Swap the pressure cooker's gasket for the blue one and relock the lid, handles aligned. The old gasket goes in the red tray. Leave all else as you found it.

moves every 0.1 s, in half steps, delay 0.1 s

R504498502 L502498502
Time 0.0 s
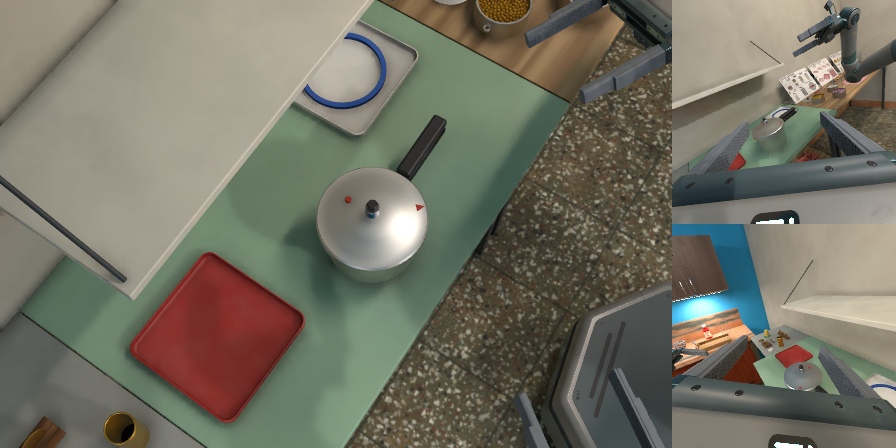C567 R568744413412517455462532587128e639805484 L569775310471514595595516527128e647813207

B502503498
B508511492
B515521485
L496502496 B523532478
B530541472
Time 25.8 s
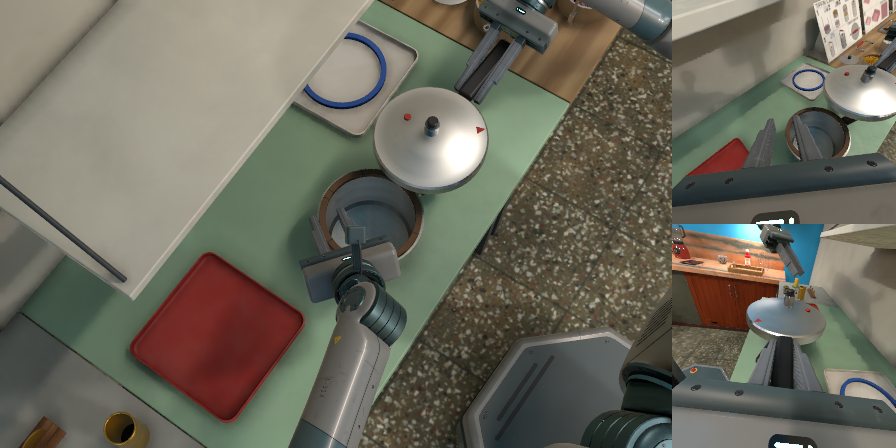C567 R551807443439538430425500566028e665818466 L489793379477561576596499530032e485735246

R591476548498534500500 L494554524
R581478541498530500500 L490576535
R560482530498520502500 L489588541e474550560
R541488519498512502500 L489590541500500502500e476554560
R523492508498506502500 L490578535e482550553
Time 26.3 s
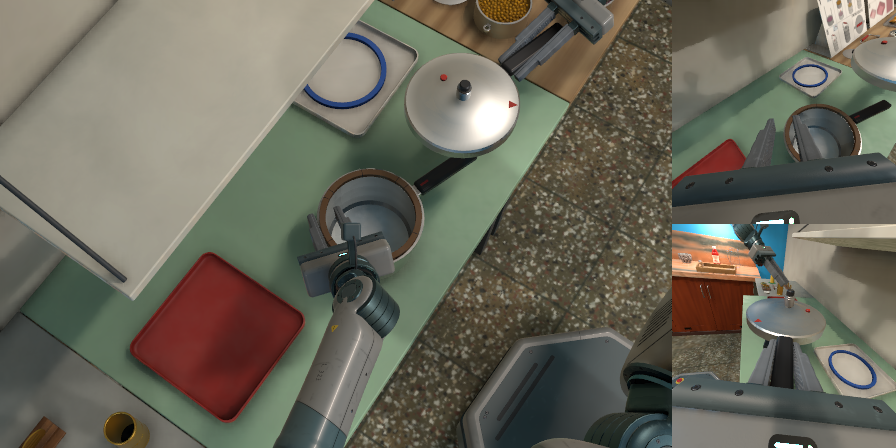C567 R566804451427538444439500579028e689812464 L487808386477561576596500530032e481743256

L492562525e487540539
L497536514
R502494498498500504500
hold
hold
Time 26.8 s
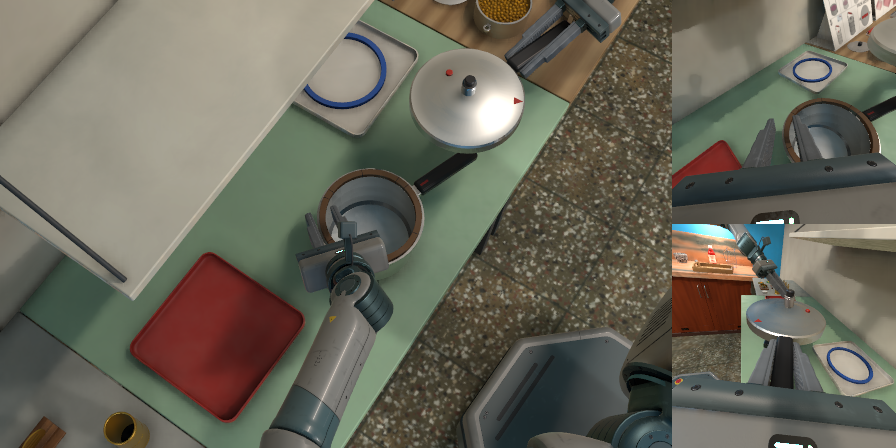C567 R568804452426538445440500580028e691812464 L485816390477561576596500529032e479749261

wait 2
R502494498498500504500
L500498496
L500498494
hold
R500496496
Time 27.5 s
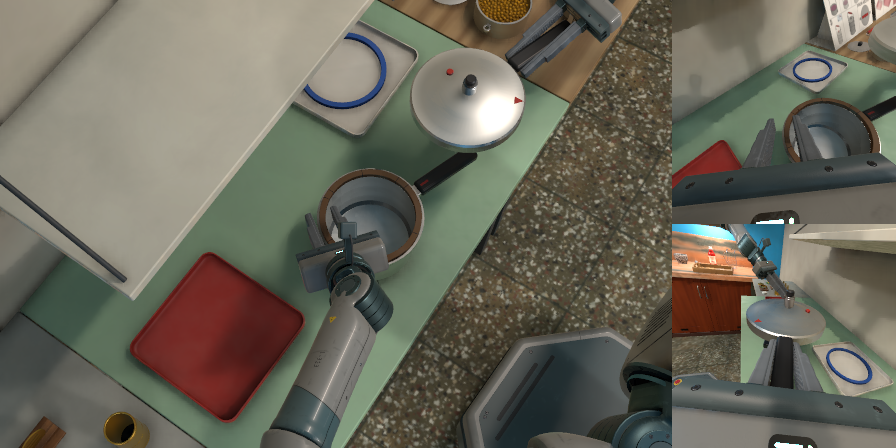C567 R568804452426538445440500580028e691812463 L485816390476561576596500530032e479749260

hold
hold
hold
R502494498 L500504498
L500514498
L502528498
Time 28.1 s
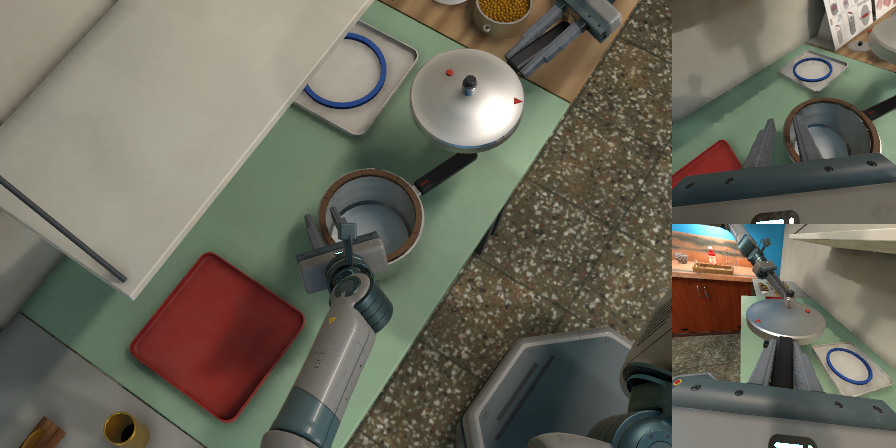C567 R568804452426538445440500580028e691812463 L485817390476561576596500529032e479749260

L502538498
L502536498
L502530498
L500516498
hold
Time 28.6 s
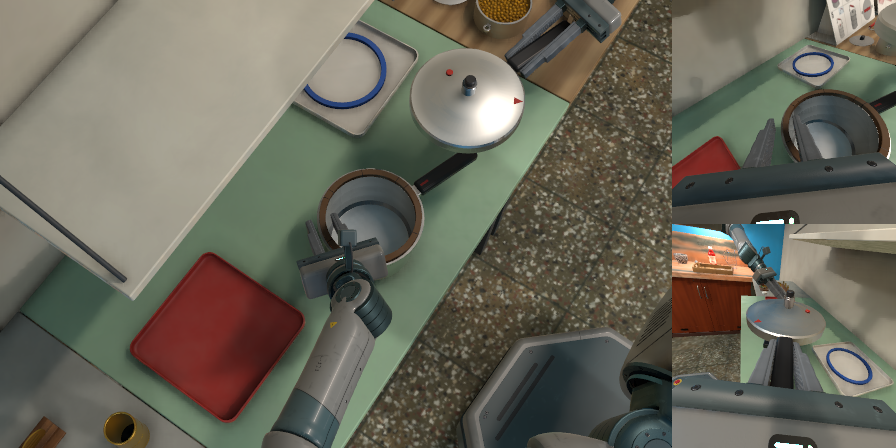C567 R568804452426538445440500580028e691812463 L485824390477561576596500529032e479754261

hold
L502498498500500500491
hold
hold
hold
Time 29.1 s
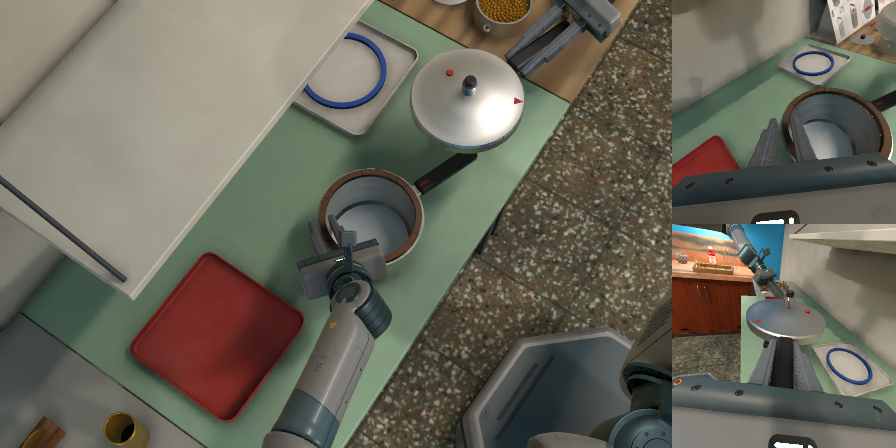C567 R568804452426538445440500580028e691812463 L485824390477561576596500529023e479754261

L502498498502500500477
hold
hold
L502498498500500500500
hold
hold
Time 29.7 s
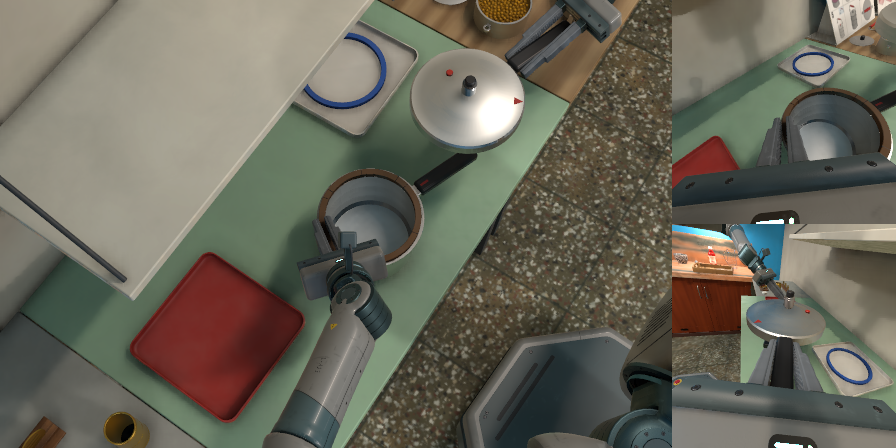C567 R568804452426538445440500580028e691812463 L485824390477561576596500529009e479755261

hold
L502488498
L500476496
L491460491500498500500
L481450481500496500500
L457456463500492500500
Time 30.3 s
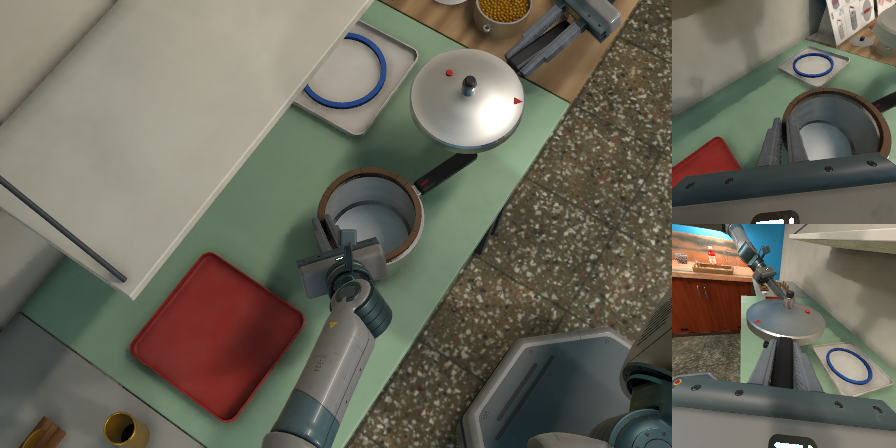C567 R568804452426538445440500580028e691812463 L485821389476561576596500530009e479753260

L434468442500486500500
L411482424500482500500
L398490411502480500500
L391494407502478500500
L389496405500478500500
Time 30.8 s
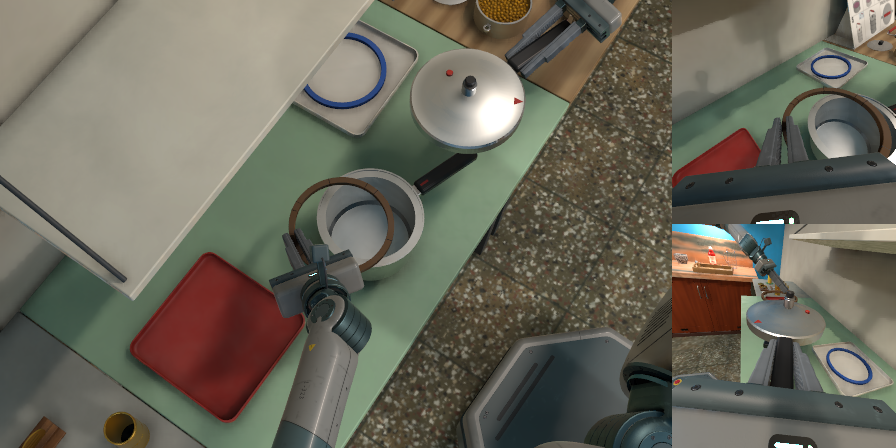C567 R568804452426538445440500580028e691812463 L469815376469561573592500539009e484748244

L389500407500478500500
L394510409500478500500
L398524413500478500500
L404538416500480500500
L408556420500480500500
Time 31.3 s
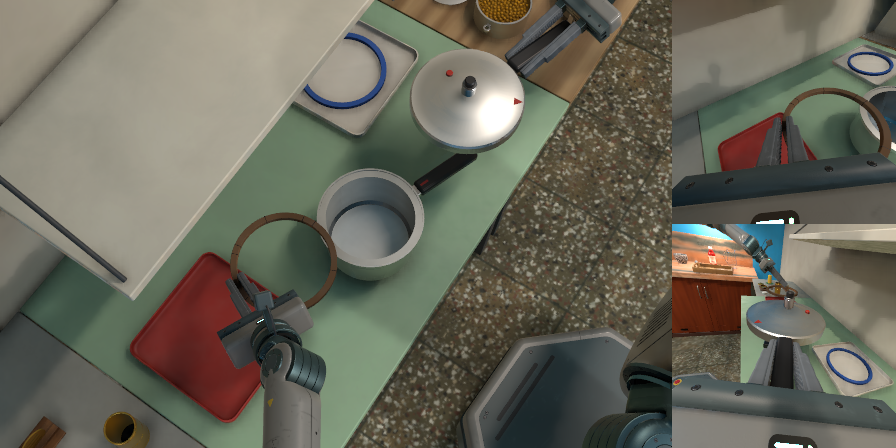C567 R568804452426538445440500580028e691812463 L447818358458561567585500553009e490750232

L413568424500482500500
L417582427500482500500
L421588429500484500500
L432590437500486500500
L442586446500488502500
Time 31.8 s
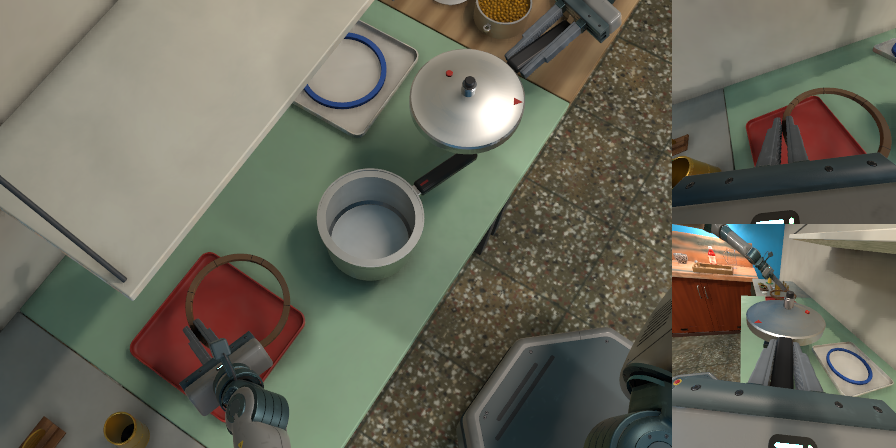C567 R568804452426538445440500580028e691812463 L429833343450561562578499563009e491758229

L459578461500490502500
L474568474
L487552485500496500500
L495536492
hold
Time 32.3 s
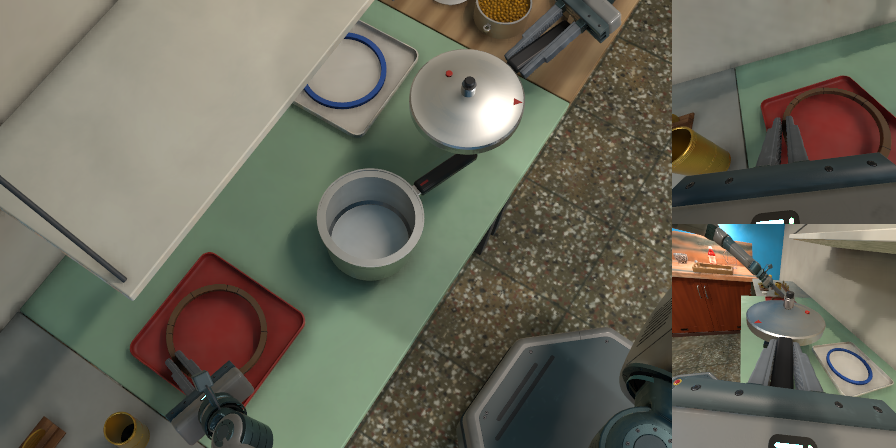C567 R568804452426538445440500580028e691812463 L422848336447561559574500567009e491765230

L502508500
L502500500
hold
hold
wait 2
L504496500
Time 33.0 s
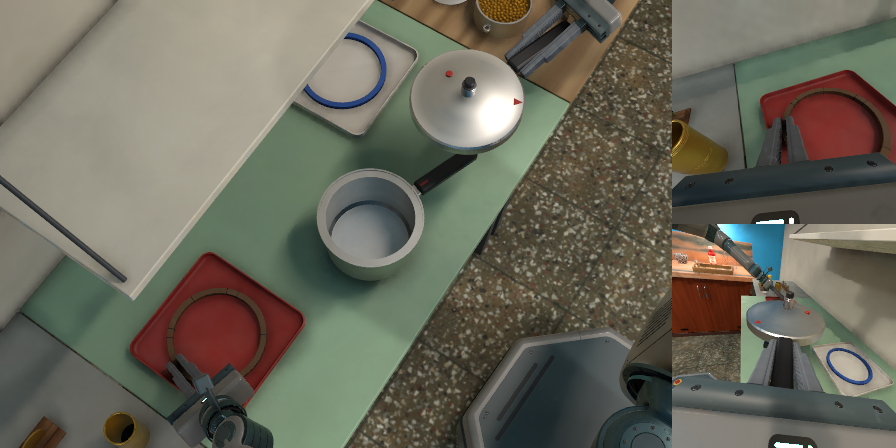C567 R568804452426538445440500580028e691812463 L421850336447561559574500567009e491766231

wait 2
L502496500
hold
L502498500
hold
L502498500500500500514
L502498500500500500513
hold
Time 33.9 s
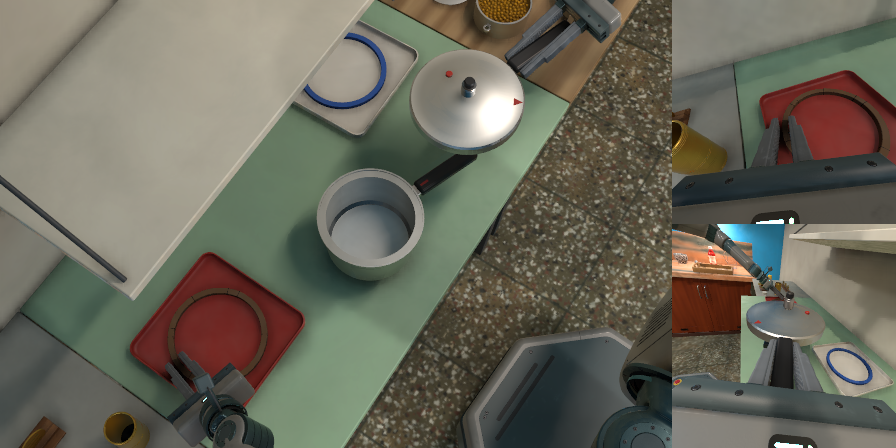C567 R568804452426538445440500580028e691812463 L422850337447561559574500567023e491766231

hold
L502494498
L502482498
L502464498
L502438500
L502418500
L507410510
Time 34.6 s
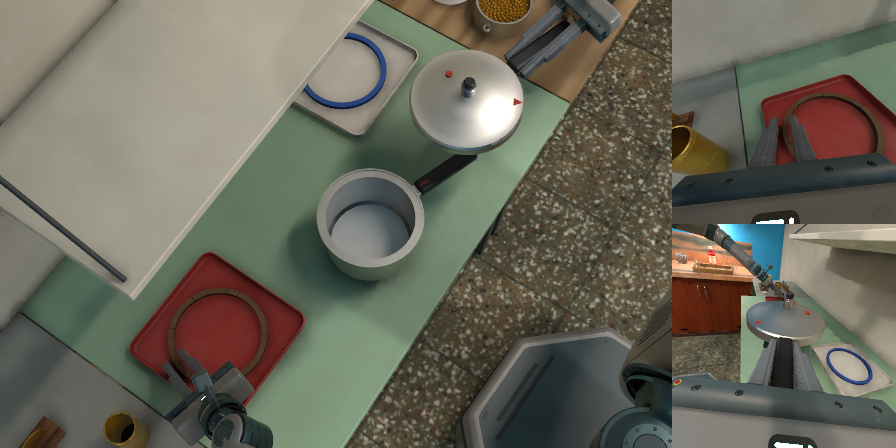C567 R568804452426538445440500580028e691812463 L422846337447561559574500567022e491763230

Re494506498 L512414525500502500500e496450506
L522436559500506500500e484464527
L532456588502510500500e472474554
L542476613502512502500
L547486627502514502500
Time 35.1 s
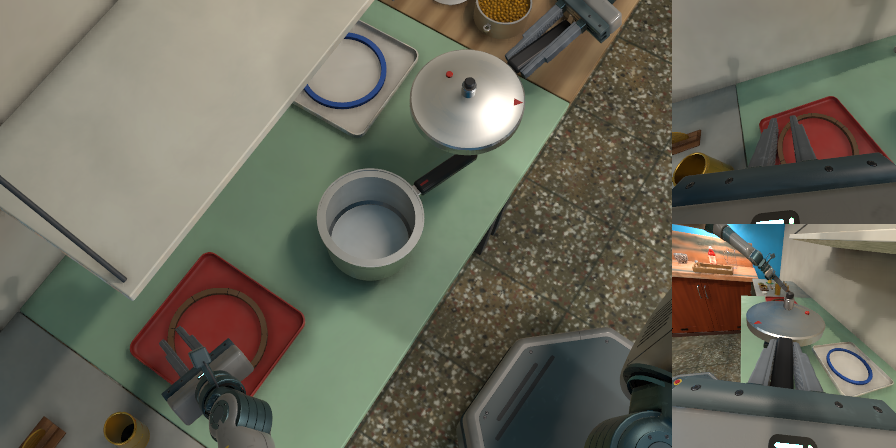C567 R568804452426538445440500580028e691812463 L425830347449561561576499565022e488754235

L549490635502514502500
L551492637502514502503
L551492637502514502500
L551492637502514502500
L551492635502514500500
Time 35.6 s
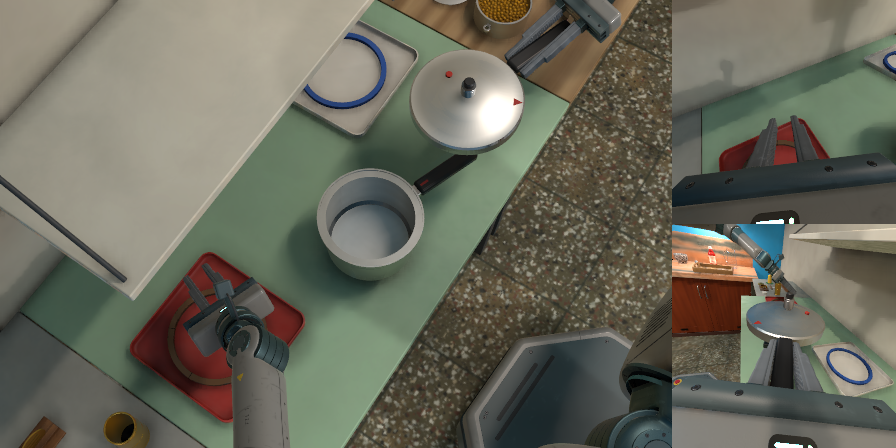C567 R568804452426538445440500580028e691812464 L435829374454559566582500557025e480755255

L551492635502516500500
L551490635502516500500
L551490637502514502500
L551490637502514502500
L551492635502514502500
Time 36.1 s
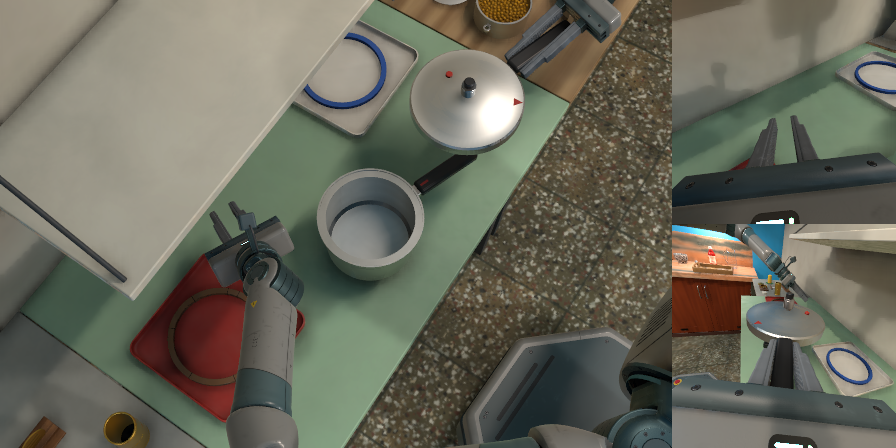C567 R568804452426538445440500580028e691812463 L443828400461559571587499549025e477755273

L551492635504514502500
L551492633504514502500
L551492633504514502500
L551494633502514502503
L551500629502514502500
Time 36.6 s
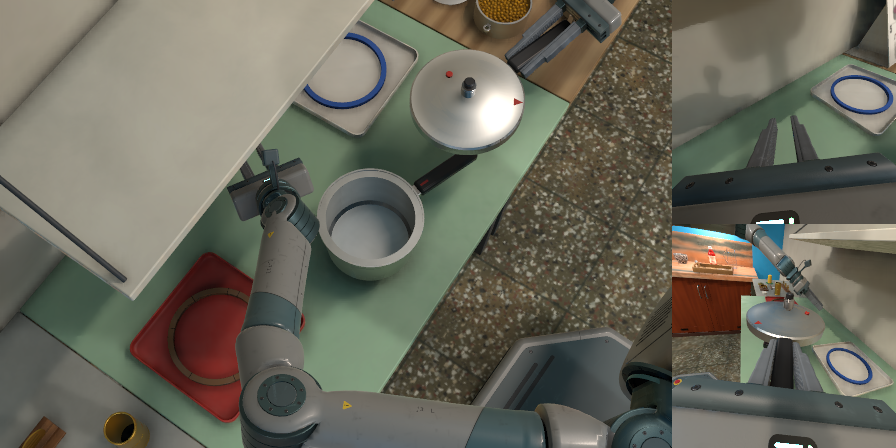C567 R568804452426538445440500580028e691812463 L454827431468557576592500539025e479755303

L547508625502514502500
L544522617502512500500
L542532613502512500500
L544538609502512502500
L541542607502512502500
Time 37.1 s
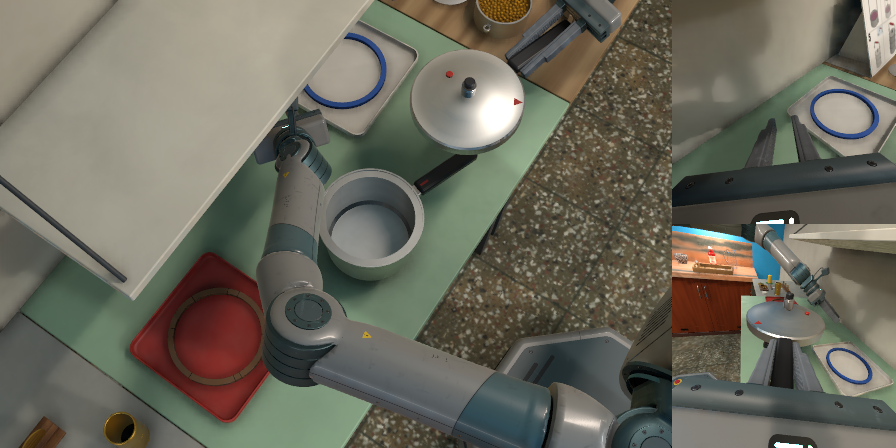C567 R568804452426538445440500580028e691812463 L464831457476556579595499530028e486757328

L541546607502510502500
L539544604502510502500
L534538588502508502500
L527526568502506502500
L517512539502504502500
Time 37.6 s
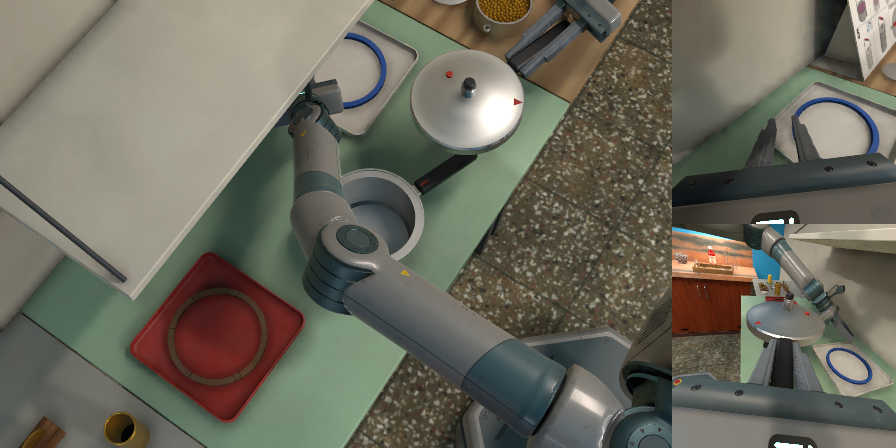C567 R568804452426538445440500580028e691812464 L471840479482556581597500522028e501762352

hold
hold
hold
hold
hold
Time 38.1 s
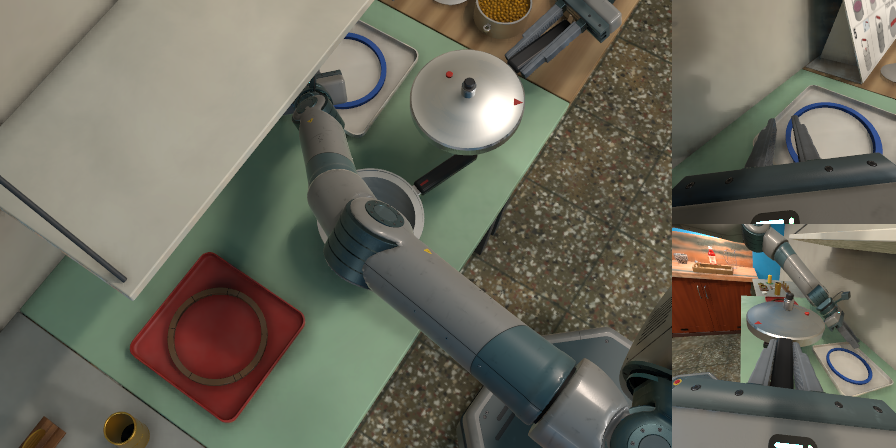C567 R568804452426538445440500580028e691812464 L472841483482555582598500521028e504762355

hold
hold
L503498490
hold
hold
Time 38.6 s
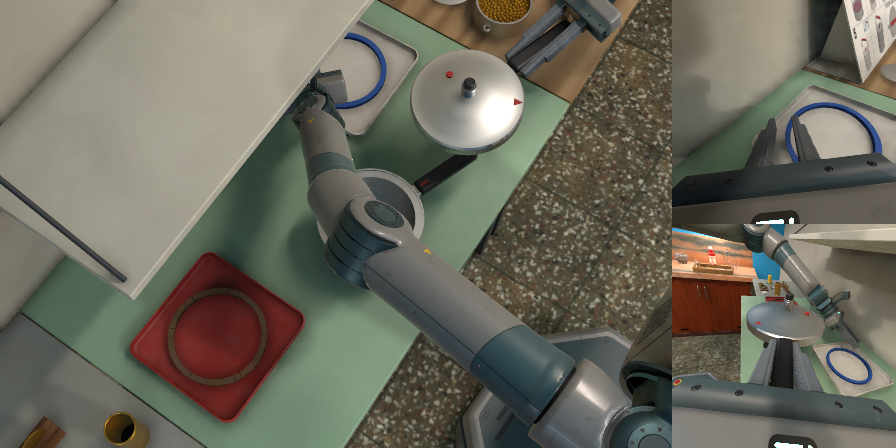C567 R568804452426537445440500580028e691812463 L473841482482555582598500521028e504762355

hold
hold
L504506494
L504516494
L503532492
L504540494
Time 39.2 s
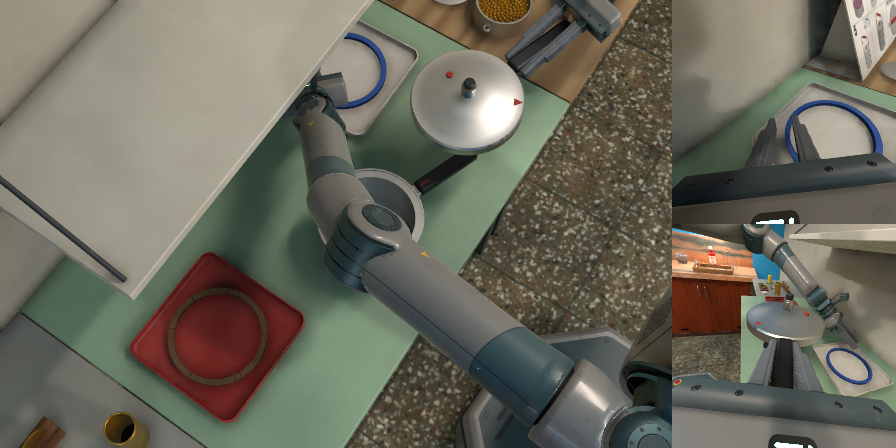C567 R568804452426538445440500580028e691812463 L473844482482555582598500521028e504765354

L506540494
L506532494
L506518494
L504508494
hold
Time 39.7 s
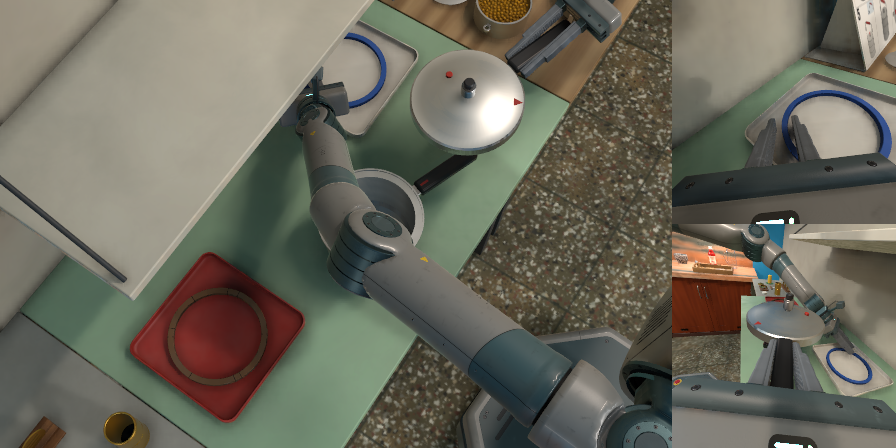C567 R568804452426538445440500580028e691812464 L473850482482555582598500521028e505771354

L502498494500500498492
hold
hold
hold
hold
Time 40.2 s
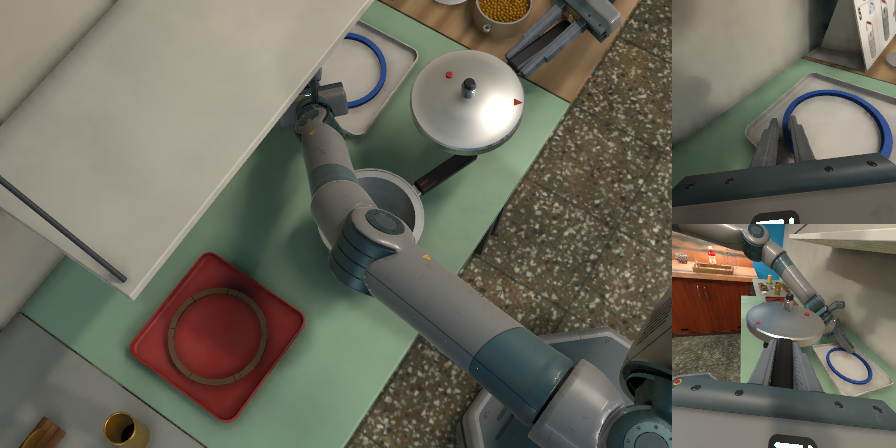C567 R568804452426538445440500580028e691812463 L473851482483555581598499521020e505770355

hold
L504498494502500502480
hold
hold
L504498494500500500500
hold
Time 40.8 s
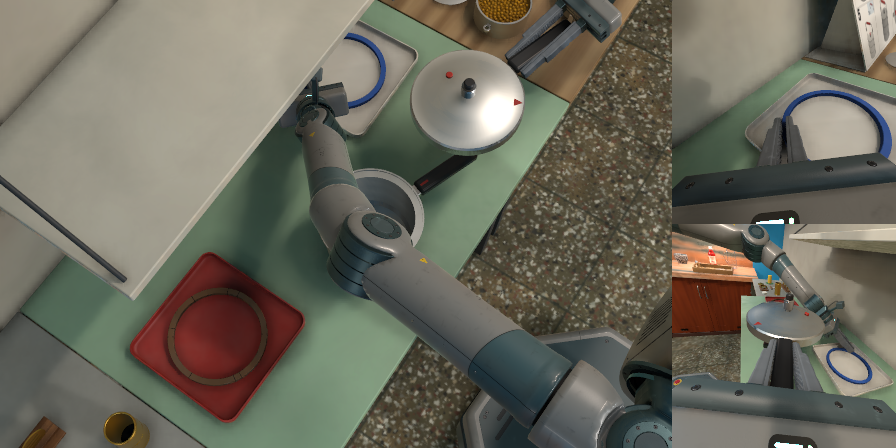C567 R568804452426538445440500580028e691812464 L473850482482555582598500521009e505771354

hold
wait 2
L504486494
L503474492
L505452482
L506436464e455466453
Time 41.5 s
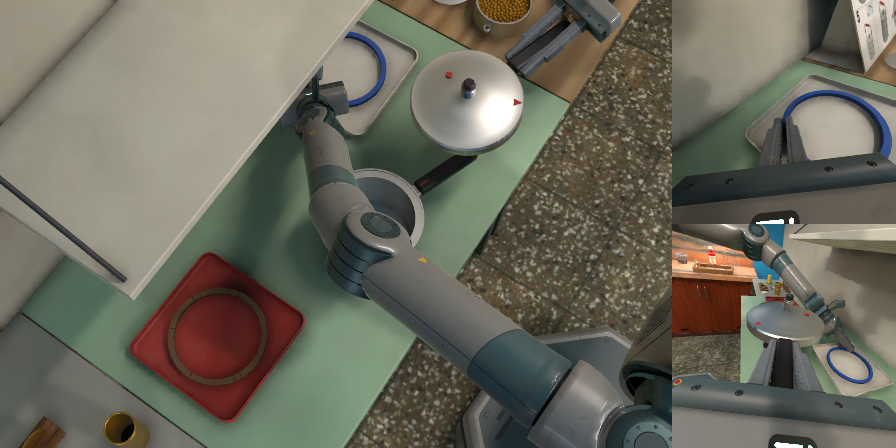C567 R568804452426537444440500580028e691812464 L473848481482555582598500521009e503769353

L510426435e430468415
L514424409
L517420391
L518418384
L520420380
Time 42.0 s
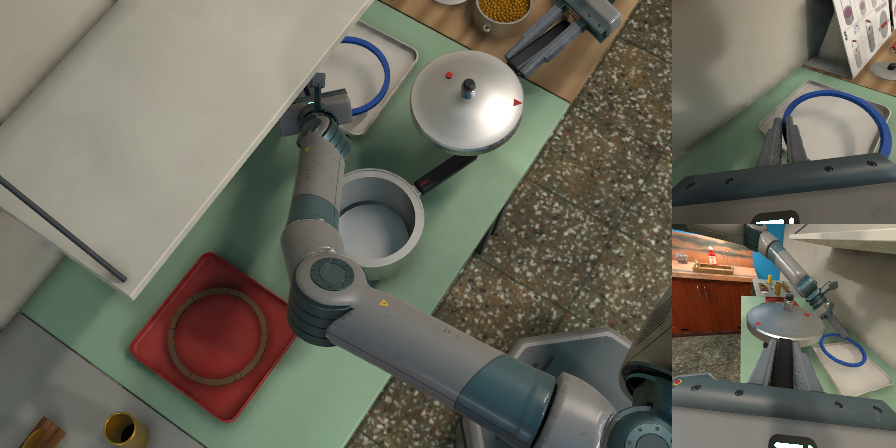C567 R568804452426537444440500580028e691813464 L475834467481555581598501522009e491764336

L520424380
L518430379
L518438379
L518450375
L518460375
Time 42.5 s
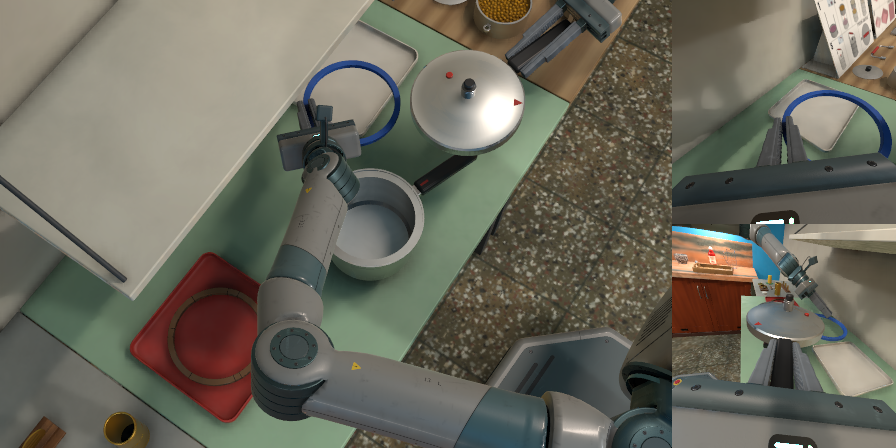C567 R568804452426537445440500580028e691813464 L478820443482555582598501521009e480755310

L517472373
L517484373
L517494371
L517502371
L517506373
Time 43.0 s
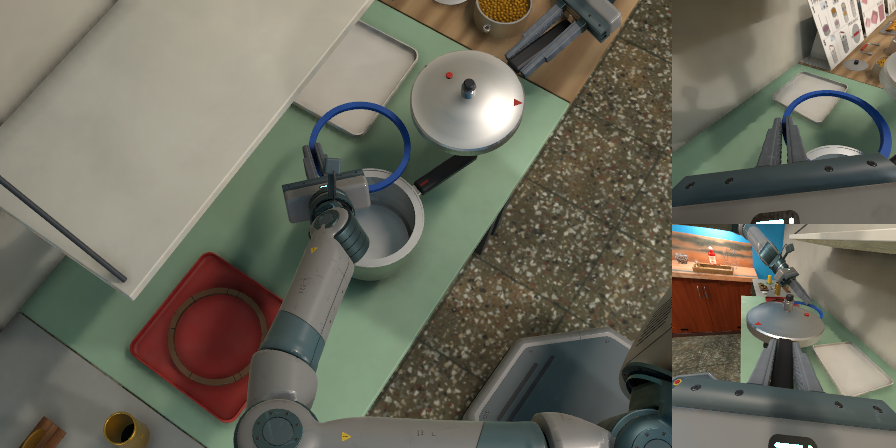C567 R568804452426537445440500580028e691813464 L482815415482555582598501521009e477752280

L518510377
L517514391
L514520407
L509520431
L507518453
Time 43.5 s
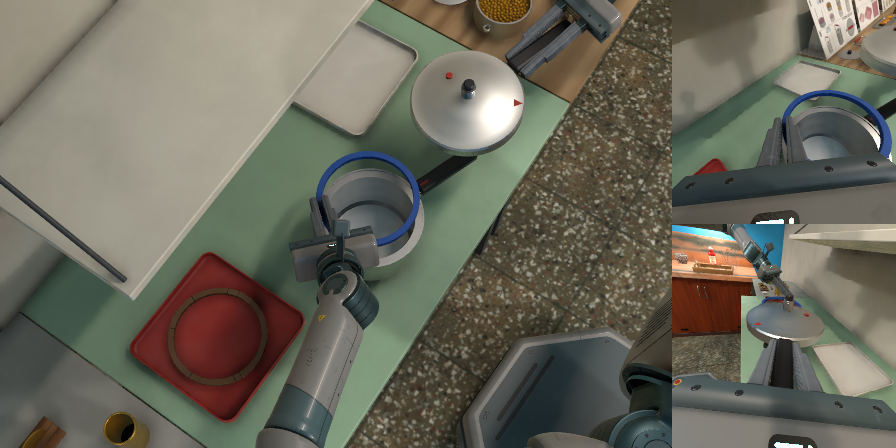C567 R568804452426538445440500580028e691813464 L485818394482555582598500521009e479754259

L506510474
hold
hold
hold
hold
hold
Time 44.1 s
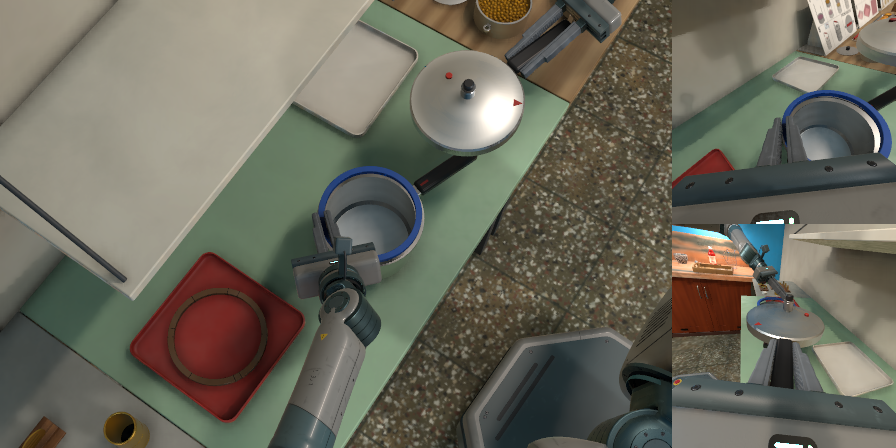C567 R568804452426538445440500580028e691813464 L485820391482555582598500521009e480755256

hold
L500498500
L498498502
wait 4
L504504498
L504510498
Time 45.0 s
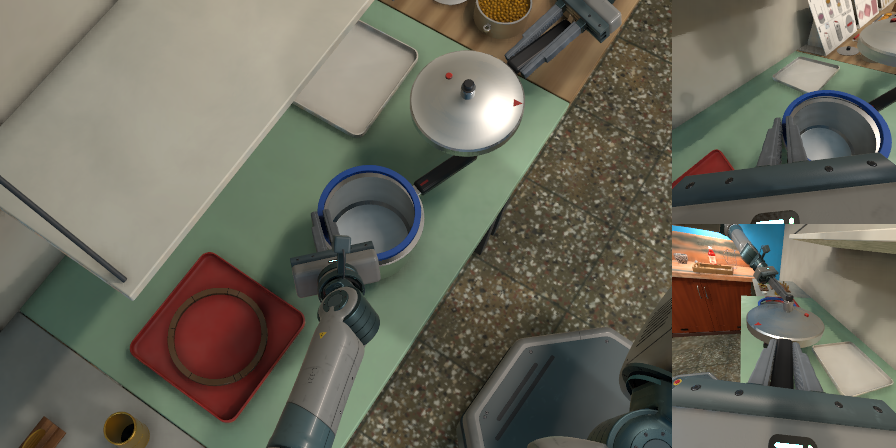C567 R568804452426538445440500580028e691813464 L485820391482555582598500521009e480755257

L504518498
L504520498
L502518498
L502514498
hold
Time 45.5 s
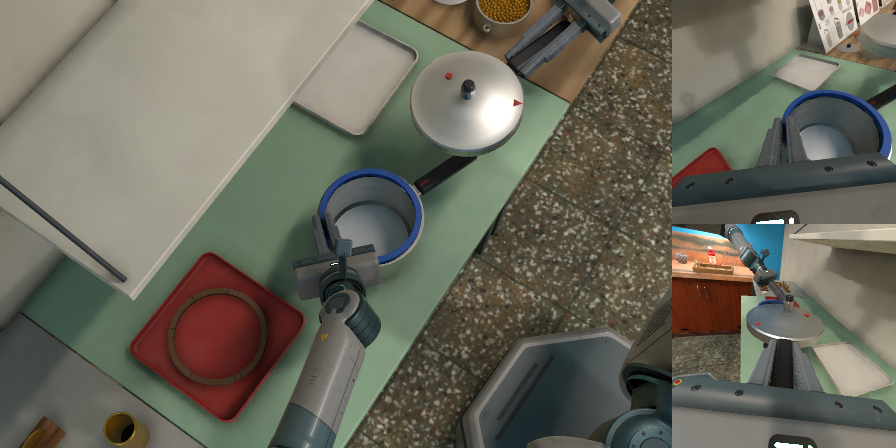C567 R568804452426538445440500580028e691813464 L485824391482555582598500521009e480759257

hold
L502502498
hold
hold
L502502498500500500518
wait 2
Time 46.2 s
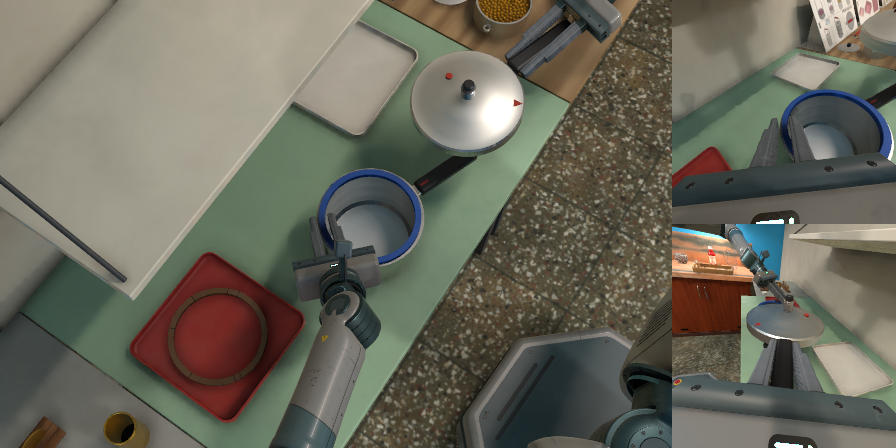C567 R568804452426538445440500580028e691813464 L485824391482555582598500521027e480759257

hold
L502490498
L502480498
L502460494500500500503
L503438488
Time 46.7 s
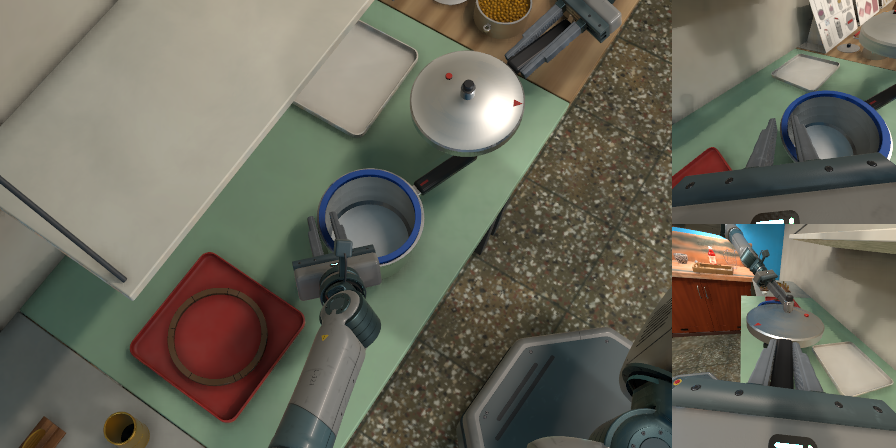C567 R568804452426538445440500580028e691813464 L485822391482555582598500521029e480757257

R498496496 L506418474500500500511
R489498491498496504500 L511402459
R475500482498490504500 L512392445500500500510e524432436
R454504471496482504500e422522509 L514386439
R435506460496476504500e393528511 L512396441500500498505
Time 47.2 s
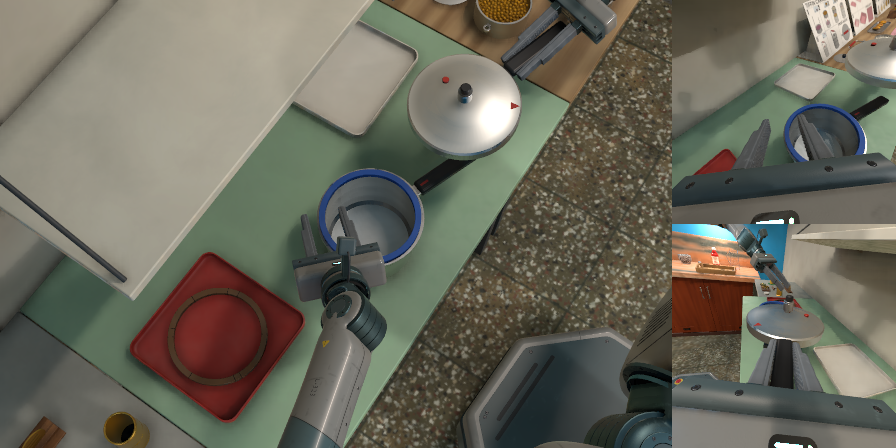C567 R565804451427537442438500578028e689813464 L487805384482555582598500521050e482747250

R416512450496472504500e366534511 L511416451
R408512444496468504500e352532504 L508440467
R404514442494466504500e346526498
R404514442494464506500e343520493 L503484492
R404514442494466506500e345512489
